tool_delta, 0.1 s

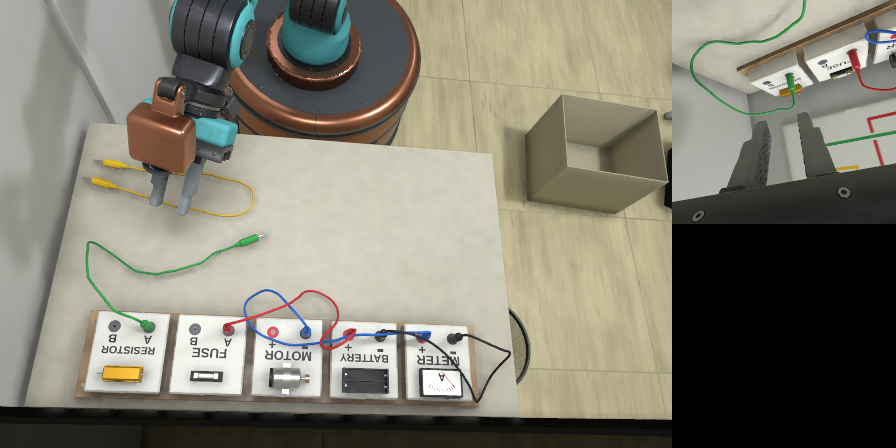R -142 628 269, -24 61 -76, 95 0 -30, 26. Camera 789, 11 92 36, 99 -12 0

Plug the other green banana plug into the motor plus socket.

R527494446501520501500
